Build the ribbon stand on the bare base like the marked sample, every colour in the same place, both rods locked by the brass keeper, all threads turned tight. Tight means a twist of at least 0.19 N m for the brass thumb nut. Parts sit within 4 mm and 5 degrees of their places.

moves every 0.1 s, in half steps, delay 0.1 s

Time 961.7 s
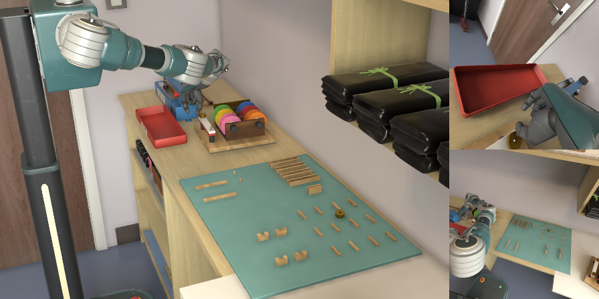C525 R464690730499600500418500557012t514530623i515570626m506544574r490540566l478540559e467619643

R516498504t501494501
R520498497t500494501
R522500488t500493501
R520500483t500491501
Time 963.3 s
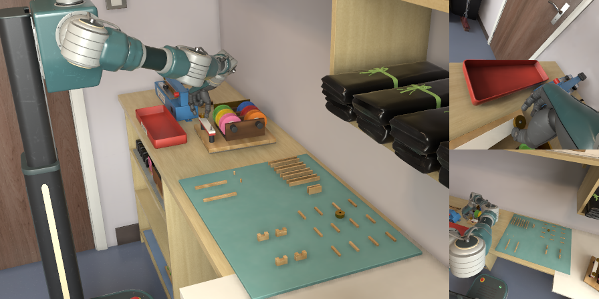C525 R470690725500600500418500558022t516519625i515570626m506544574r490540566l478540559e469620640

R488500492t498508499
R486500493e509496491
R484498496t501509499
R483498498
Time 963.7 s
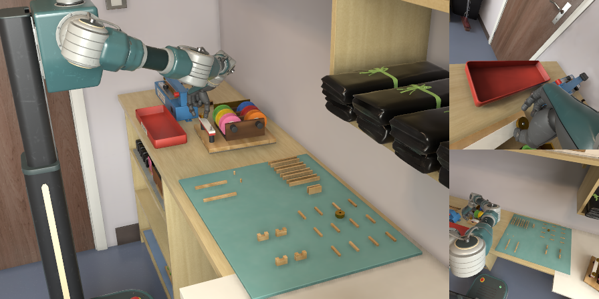C525 R469690724500600499418501558022t512520625i515570626m506544574r490540566l478540559e471619638

R481498502t503510498
R480498503
R483500507t501511498
R484500510
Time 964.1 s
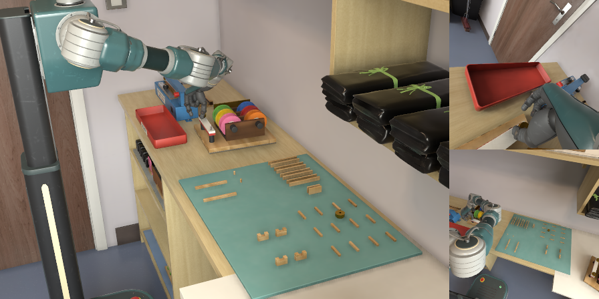C525 R467690724500600499418501558019t517523624i515570626m506544574r490540566l478540559e472619637

R486498511
R489498512t497507499
R491498513t496504499
R494500512t494501500
